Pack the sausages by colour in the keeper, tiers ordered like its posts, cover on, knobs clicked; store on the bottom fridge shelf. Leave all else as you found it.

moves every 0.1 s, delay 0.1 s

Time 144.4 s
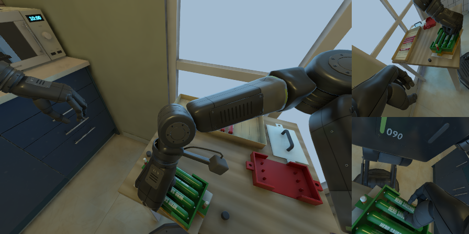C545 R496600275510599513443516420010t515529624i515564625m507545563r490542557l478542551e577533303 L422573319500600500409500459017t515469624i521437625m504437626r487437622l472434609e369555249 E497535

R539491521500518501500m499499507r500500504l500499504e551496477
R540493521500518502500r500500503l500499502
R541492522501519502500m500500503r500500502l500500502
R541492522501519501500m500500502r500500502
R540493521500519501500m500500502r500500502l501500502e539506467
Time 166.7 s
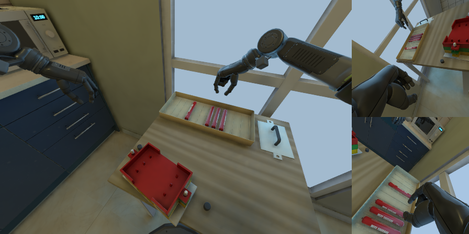C545 R553579368500600500411500545011t515528625i515566626m506544574r490540566l479539560e607539290 L419573344500600499409500459018t515470625i521437626m504437625r487437622l472435609e380557270 E497535

hold
hold
hold
hold
hold
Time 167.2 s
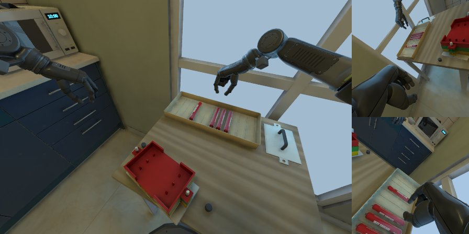C545 R553579368500600500411500545011t515528625i515566626m506544574r490540566l479539560e607539289 L419573344500600499409500459018t515470625i521437626m504437625r487437622l472435609e380557270 E497535

hold
hold
hold
R500508499
R501519499
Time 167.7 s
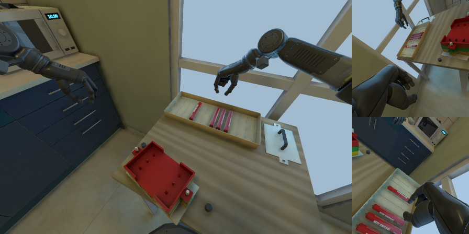C545 R553579368500600500411500545011t515528625i515566626m506544574r490540566l479539560e607539290 L419573344500600499409500459018t515470625i521437626m504437625r487437622l472435609e380557270 E497535

R501532499
R501539499
R501543499e502517501
R501541499e501515501
R501533498
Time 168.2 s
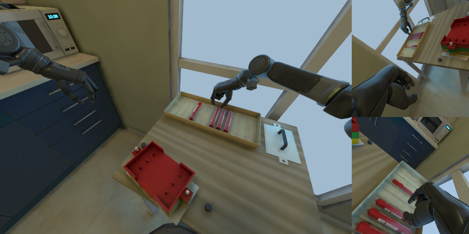C545 R554599369500600500411500545011t515528625i515566626m506544574r490540566l479539560e609547290 L419573344500600499409500459018t515470625i521437626m504437625r487437622l472435609e380558270 E497535

R501525498
R500511500
R500503499
hold
hold
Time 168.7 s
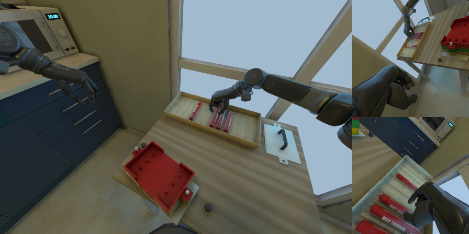C545 R554608368500600500411500545011t515528625i515566626m506544574r490540566l479539560e609552290 L419573344500600499409500459018t515470625i521437626m504437625r487437622l472435609e380557270 E497535

R501502499
R502507499
R502510498
R501511498
R500509499
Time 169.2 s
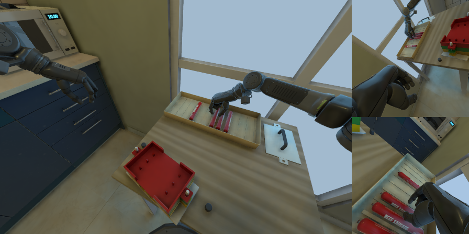C545 R554612368500600500411500545011t515528625i515566626m506544574r490540566l479539560e609553290 L419573344500600499409500459018t515470625i521437626m504437625r487437622l472435609e380557270 E497535

R500507499
R500503499
hold
R500499499
hold
Rt500503500i500497500
Rt500503499
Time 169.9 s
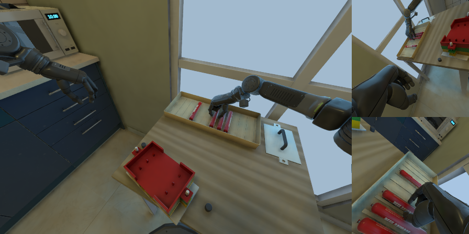C545 R554615368500600500411500545011t515528625i515566626m506544574r490540566l479539560e609555290 L419573344500600499409500459018t515470625i521437626m504437625r487437622l472435609e380557270 E497535

Rt501507498i501493498m500500499r500500499l500500499
Rt500501500i500499500m499500500r500501500l501500500
Rt500505499i500494498m500500499r500500499l500500499
Rt501510497i501489497m500500497r500500497l500500497
Rt501514496i502486496l501500497
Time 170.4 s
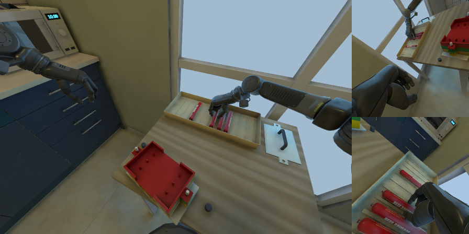C545 R554615368500600500411500545008t515531624i515563625m506544574r490540566l479539559e609555290 L419573344500600499409500459018t515470625i521437626m504437625r487437622l472435609e380557270 E497535

Ri502487496m500500497r500500497
Rm500500497r500500497l501501498
Rm500500497l500500498
R500497499m500500497r500500497l500500498
R500490498500499500500m500500497r500500497l500500498
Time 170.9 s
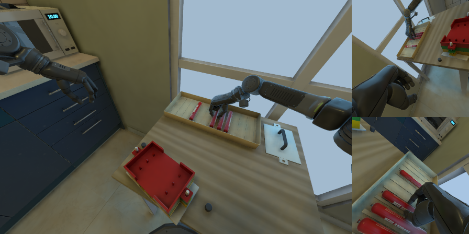C545 R554615368500600500411500545006t515532624i515561625m506544569r490540561l479540555e609555290 L419573344500600499409500459018t515470625i521437626m504437625r487437622l472435609e380557270 E497535

R499482497500498500500
R494474492500496500500m500500497r500501498l500501498e500487499
R488469485500492500500e501485498
R482470478500487500500e501487497
R478473473500484500500m500501498r499501499l500501499
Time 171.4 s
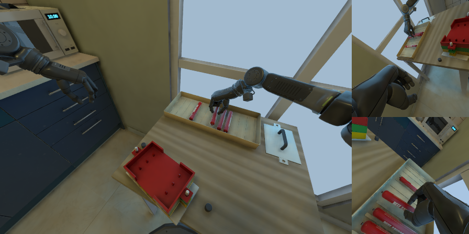C545 R551605365500600500408500539006t515532624i515561625m507544565r491541558l479541552e610550289 L419573344500600499409500459018t515470625i521437626m504437625r487437622l472435609e380557270 E497535

R476474470500483500500
R476477469500482500500
R475479469500482500500i502488496r500502499
R474483468499482500500e494492503
R474490467499482500500
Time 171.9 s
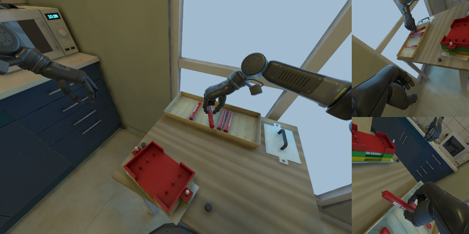C545 R539592349500600501400500508006t515532624i515561625m507545563r490542556l478542551e610546289 L419573344500600499409500459018t515470625i521437626m504437625r487437622l472435609e380557270 E497535

R474495467500482501500
R473499467500482501500
R473499467499482500500
R473499466499482500500e487497509
R473499466500482500500
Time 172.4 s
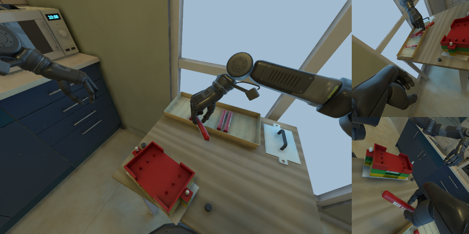C545 R525590334500600501403500477006t515532624i515561625m507545563r490543556l478542551e605545292 L419574344500600499409500459018t515470625i521437626m504437625r487437622l472435609e380558270 E497535

R473499466500482500500
R474498467500482500500
R474499466500482500500
R474499467499482501500e477498512
R474499468499483501500
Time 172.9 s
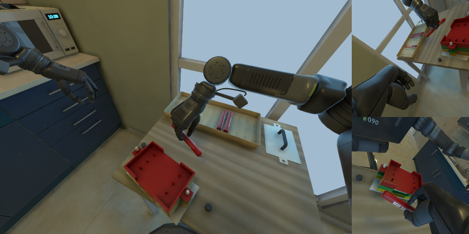C545 R510590316501600501416501446006t515532624i515561625m507545563r490543556l478542551e596544298 L419573344500600499409500459018t515470625i521437626m504437625r487437622l472435609e380557270 E497535

R476499469500484500500
R481499474500487500500
R487499482500490500500
R493499490
hold
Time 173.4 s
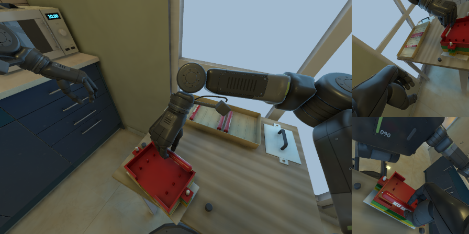C545 R497590300501600500436500423006t515532624i515561625m507545563r490543556l478542551e585543303 L419573344500600499409500459018t515470625i521437626m504437625r487437622l472435609e380557270 E497535

R501499499500500501500
hold
hold
R501501499
R501505499499501499500
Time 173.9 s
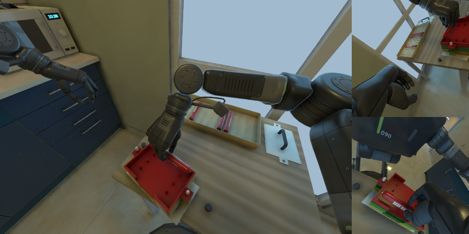C545 R496590299500600500437500422006t515532624i515561625m507545563r490543556l478542551e584544303 L419573344500600499409500459018t515470625i521437626m504437625r487437622l472435609e380557270 E497535

R501509499e498502501
R500511499e498503501
R500511499e499505501
R501511499
R501509499
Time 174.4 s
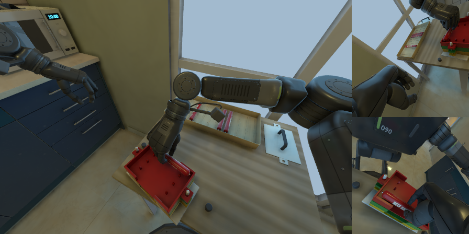C545 R496595299501600499437500423006t515532624i515561625m507545563r490543556l478542551e584545304 L419573344500600499409500459018t515470625i521437626m504437625r487437622l472435609e380557270 E497535

R501506499
R501503499
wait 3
Rt501506498i501494498
Rt500501500i500499500
Rt500499500i500501500
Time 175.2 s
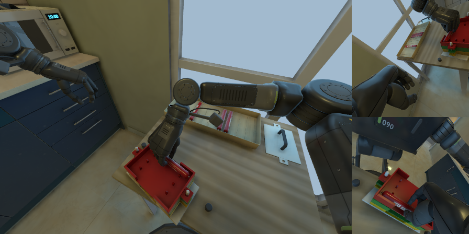C545 R496598299501600499437500423006t515532624i515561625m507545563r490543556l478542551e584547304 L419573344500600499409500459018t515470625i521437626m504437625r487437622l472435609e380557270 E497535

Rt500499500i500502500
Rt500499500
Rt500499500i500501500
hold
Rm500500501
R502495500i499501500m500501503r500500503l500498504
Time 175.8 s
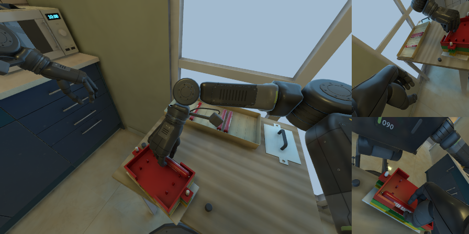C545 R496598299501600499437500423010t515529624i515564625m507545563r490543556l478542551e584547304 L419573344500600499409500459018t515470625i521437626m504437625r487437622l472435609e380557270 E497535

R503489501500501500500m500499507r500499504l500499503
R507486505500504500500i500501500m500497506r500498507l501498506
R513487511500507500500t500499500m500499506r500499504l501499504
R520492518500511500500m499501503r500500503l501499504e521494491
R526500524500515500500m499501503r500500502
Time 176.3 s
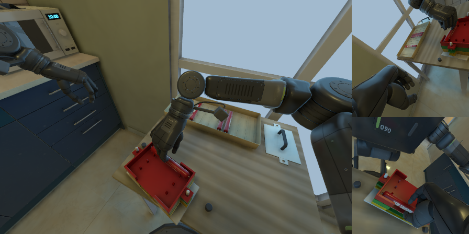C545 R499594302501600499432500426010t515529624i515565625m507543570r490541562l479539557e587546303 L419573344500600499409500459018t515470625i521437626m504437625r487437622l472435609e380557270 E497535

R530505528500517500500r500500502
R531507529500517500500m500500502l500500501
R531507529500518500500m500500502r500499501
R530507529500518500500r500499501e523503486
R530507529501518500500e521501486
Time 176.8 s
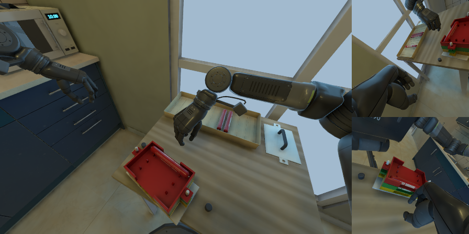C545 R514596317500600498413499450011t515528624i515565625m506544573r490541565l479539559e601547296 L419573344500600499409500459018t515470625i521437626m504437625r487437622l472435609e380557270 E497535

R530506529501517500500
R531506529501517500500r500500501
R531507529500517500500
R530507529500518500500
R530507528501518499500e509501492
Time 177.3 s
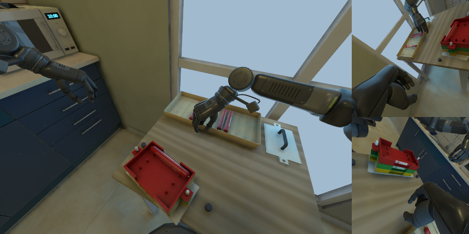C545 R529599331500600499402499478011t515528624i515565625m506544574r490541566l479539560e610549289 L419573344500600499409500459018t515470625i521437626m504437625r487437622l472435609e380557270 E497535

R530507528501517499500e508500492
R529506529501517500500e505503496
R530507529500518500500e504504497
R530507528500517500500e504503496
R529506528501517500500e502502498
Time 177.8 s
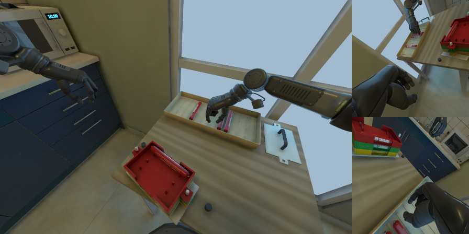C545 R547604349500600499401500515011t515528624i515565625m506544574r490541566l479539560e614551285 L419573344500600499409500459018t515470625i521437626m504437625r487437622l472435609e380557270 E497535

R529507528501517500500e500503500
R525505524501515500500
R519504518501511499500
R512502511500507499500
R505500504500503500500
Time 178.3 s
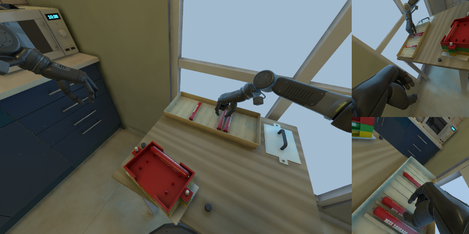C545 R561608363499600500409500542011t515528624i515565625m506544574r490541566l479539560e615552285 L419573344500600499409500459018t515470625i521437626m504437625r487437622l472435609e380557270 E497535

hold
hold
hold
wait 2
R499499500
hold
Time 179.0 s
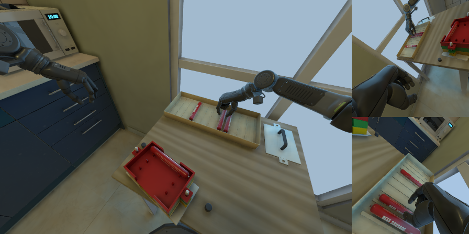C545 R562609364499600500411500545011t515528624i515565625m506544574r490541566l479539560e615552285 L419573344500600499409500459018t515470625i521437626m504437625r487437622l472435609e380557270 E497535

hold
hold
R501502497
R502506496501501499500
R502509496
R501510497
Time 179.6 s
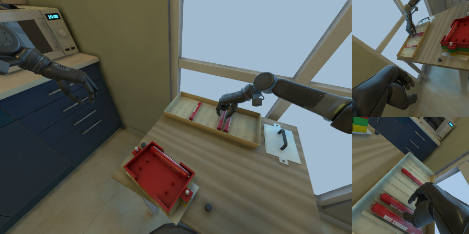C545 R562611364500600500411500545011t515528624i515565625m506544574r490541566l479539560e615553285 L419573344500600499409500459018t515470625i521437626m504437625r487437622l472435609e380557270 E497535

R501510499
R500507500
R500503499
hold
hold
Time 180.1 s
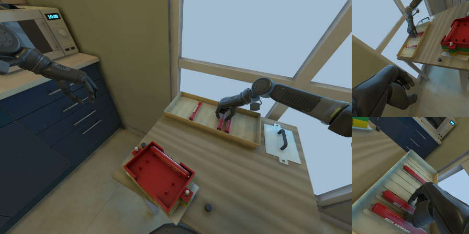C545 R562615364500600500411500546011t515528624i515565625m506544574r490541566l479539560e615555285 L419573344500600499409500459018t515470625i521437626m504437625r487437622l472435609e380557270 E497535

R500499499
Rt501502500i500498500
Rt500505500i500495500
Rt501501500i500499500
Rt501506498i501494498m500500499r500500499l500500499
Rt501511497i501489497m500500497r500500497l501500497
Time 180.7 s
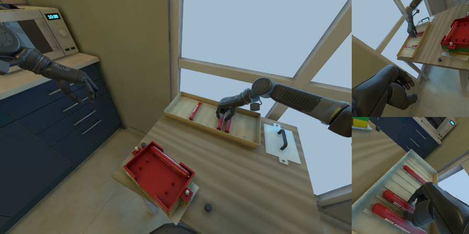C545 R562615364500600500411500546008t515530624i515563626m506544574r490541566l479539560e615555285 L419573344500600499409500459018t515470625i521437626m504437625r487437622l472435609e380557270 E497535

Rt501514496i502487496
Rm500500497r500500497l501501497
Rt501514496i502487496m500500497r500500497l501500497
Rm500500497r500500497l500500498
Rm500500497r500500497l500500498
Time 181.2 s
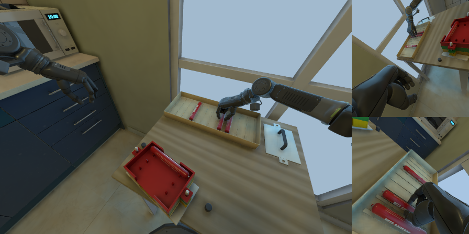C545 R562615364500600500411500546006t515532624i516561625m506544570r490540562l479539556e615555285 L419573344500600499409500459018t515470625i521437626m504437625r487437622l472435609e380557270 E497535

R500497499m500500497r500500497l500500498
R500490499
R498481497500499500500t501513496i502488496m500500497r500501497l500501498
R492474491500495500500e500487499
R485470484500491499500t501512496m500500497
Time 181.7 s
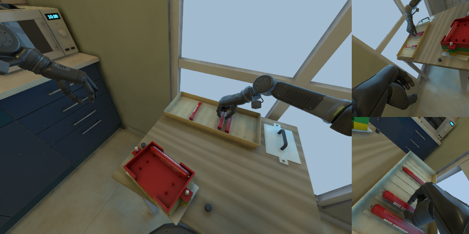C545 R562612363500600500411500545005t515532624i516561625m506544567r490540558l479539553e616554284 L419573344500600499409500459018t515470625i521437626m504437625r487437622l472435609e380557270 E497535

R477470477500488498500m500501498r499501499l500501499
R472473472500485498500
R470474469501482498500
R469475468501482498500m500500499r500502499l500501500e494487504
R468480467500482497500e492486505
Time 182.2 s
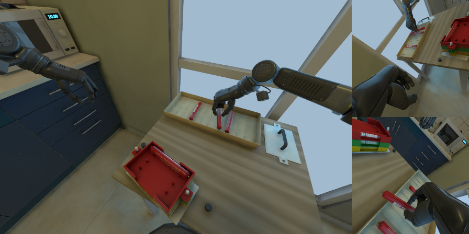C545 R550596351503600502402503522006t515532624i516561625m506545563r490542556l478541551e615547284 L419573344500600499409500459018t515470625i521437626m504437625r487437622l472435609e380557270 E497535

R468484466500482497500
R467490467500482498500
R467496466500482498500
R467499466500482498500
R468499466500482498500e484495512
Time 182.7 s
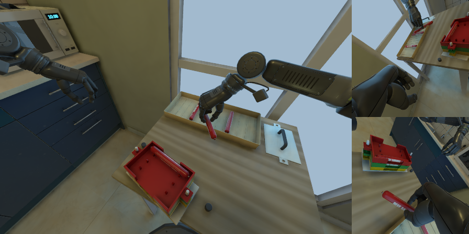C545 R532590334507600505401508488006t515532624i516561625m506545562r490543556l478542551e611542287 L419573344500600499409500459018t515470625i521437626m504437625r487437622l472435609e380557270 E497535

R467499465500482498500e481493513
R467499466500482498500e478492514
R467499466500482498500
R468499466501483498500
R467499465501482498500
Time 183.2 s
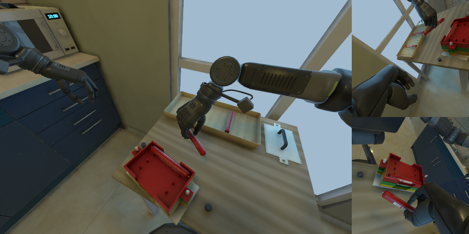C545 R514589316510599508411512456006t515532624i516561625m506545562r490543556l478542551e600538295 L419573344500600499409500459018t515470625i521437626m504437625r487437622l472435609e380557270 E497535

R467499465500482498500
R468499466500483498500e464494514
R471499468500484498500e464492511
R477499474500487499500
R483499481500490500500
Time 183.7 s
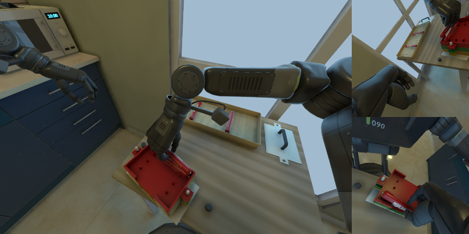C545 R496590298511599513431517430006t515532624i516561625m506545562r490543556l478542551e582535302 L419573344500600499409500459018t515470625i521437626m504437625r487437622l472435609e380557270 E497535

R492500490500495500500
hold
R501498499
hold
hold
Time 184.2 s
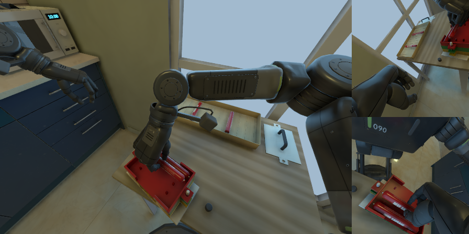C545 R491590293511599514438517424006t515532624i516561625m506545562r490543556l478542551e576535304 L419573344500600499409500459018t515470625i521437626m504437625r487437622l472435609e380557270 E497535

hold
hold
R502499500
hold
hold
hold
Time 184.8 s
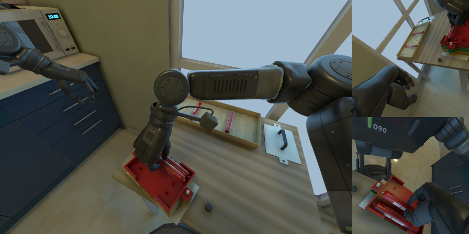C545 R492590293510599514438517424006t515532624i516561625m506545562r490543556l478542551e576535304 L419573344500600499409500459018t515470625i521437626m504437625r487437622l472435609e380557270 E497535

R501502499
R501506499
R501509498
R501510498500501500500
R502511499
R502511499
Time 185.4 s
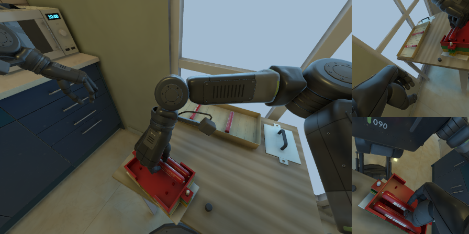C545 R492594293511599513437517424006t515532624i516561625m506545562r490543556l478542551e576537305 L419573344500600499409500459018t515470625i521437626m504437625r487437622l472435609e380557270 E497535

R501509499
R500507499e498502501
Re499498500
R501500499
hold
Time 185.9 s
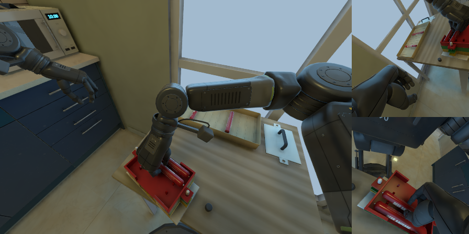C545 R492598293511599513437517424006t515532624i516561625m506545562r490543556l478542551e576539305 L419573344500600499409500459018t515470625i521437626m504437625r487437622l472435609e380557270 E497535

hold
Rt501506498i501494498
Rt500499500i500499500
Ri500501500
Rt500499500i500502500
Rt500499500
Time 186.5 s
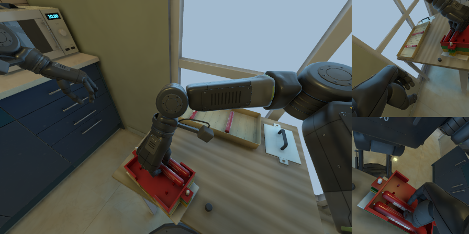C545 R492598293511599513437517424008t515531624i516562625m506545562r490543556l478542551e576539305 L419573344500600499409500459018t515470625i521437626m504437625r487437622l472435609e380557270 E497535

hold
Rt500499500
Rt500498500
R501495500
R502488501500501500500
R505484507500503501500i500501500m500500502r500499501l500499501
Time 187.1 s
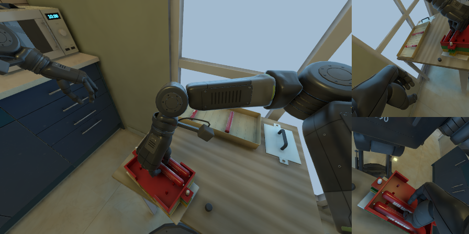C545 R492597293511599513437517424010t515529624i516564625m506545562r490543556l478542551e576538305 L419573344500600499409500459018t515470625i521437626m504437625r487437622l472435609e380557270 E497535

R508484516500507501500r500499502l500500503
R512488525500511501500i499501500m500499507r500498506l500499504
R516493534499515502500m500497506r500499504l501497504e520500494
R518498538499517502500m500499507r500498506l501498505
R518499540500517502500m500500505r500499505
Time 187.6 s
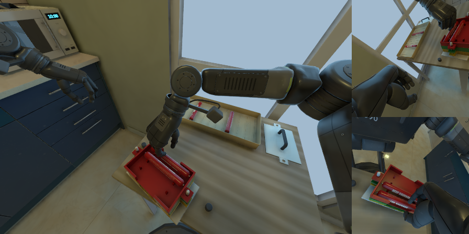C545 R497591306510599510423515438010t515529624i515565625m506543569r490541561l478539556e583537302 L419573344500600499409500459018t515470625i521437626m504437625r487437622l472435609e380557270 E497535

R518499539500517503500
R518500539500518503500m500500502r500500502l500500502e514504495
R518502539500518502500m500500502e511504496
R519503539500517502500e509505497
R518507539500517502500m500501501e507507498
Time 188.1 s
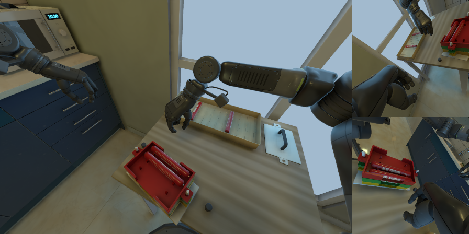C545 R507592328509599506406510466010t515529624i515565625m506543574r490540566l478539560e591540300 L419573344500600500409500459018t515470625i521437626m504437625r487437622l472435609e380557270 E497535

R518509540500517502500l501500500e505508499
R518511539500517502500e503509500
R518512538500518503500e502509501
R518511539500518503500e501510501
R518512538500517502500e497510503
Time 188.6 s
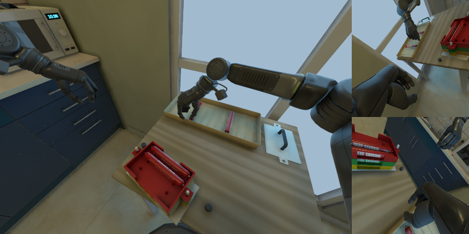C545 R516598349506600502400506499011t515529624i515565625m507544574r490540566l479539560e594544299 L419573344500600499409500459018t515470625i521437626m504437625r487437622l472435609e380557270 E497535

R518511539501517502500e495509504
R518511538500517502500e493509504
R517511537500517502500e490511506
R517511537500517502500e488510506
R515510532501515502500e488509506
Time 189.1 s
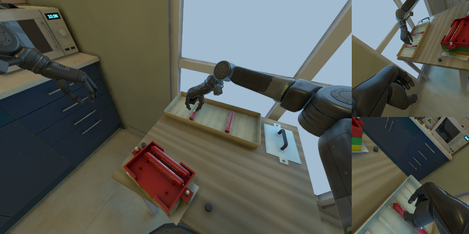C545 R525605371502600500405502531011t515529624i515565625m507544574r490540566l479539560e591549301 L419573344500600500409500459018t515470625i521437626m504437625r487437622l472435609e380557270 E497535

R512507524501511502500e490507505
R508503515501507501500
R503501506500503500500
hold
hold
